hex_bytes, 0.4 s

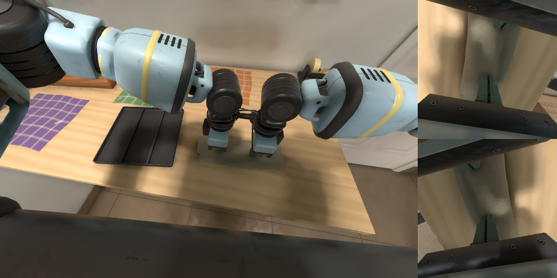R 137 397 227, 0 100 0, 18 0 98, 2. L 31 399 245, 1 100 0, -18 0 -98, 2. Base. Head 5 55. Camera 431, 0 82 57, 100 0 0

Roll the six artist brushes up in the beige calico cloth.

800807858800800800F207FE7F98567E580481CF19800800800800800
